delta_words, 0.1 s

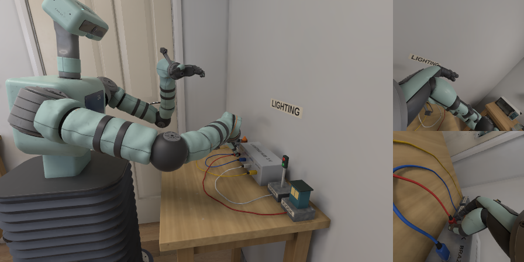R 159 350 758, 43 89 11, -14 -5 99, 3, tips 14 27 105, 14 47 106, 5 38 53. L -33 22 691, -5 14 -99, -100 0 5, 81, tips 13 10 103, 18 -89 104, 3 -89 105. Base. Camera 1248, -1 31 95, 100 2 0

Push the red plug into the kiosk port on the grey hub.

R right 2 down 2 near 1 tipaway 0 close 3t500510496i502489496m500499501 L right 1 tipaway 0 B500500500
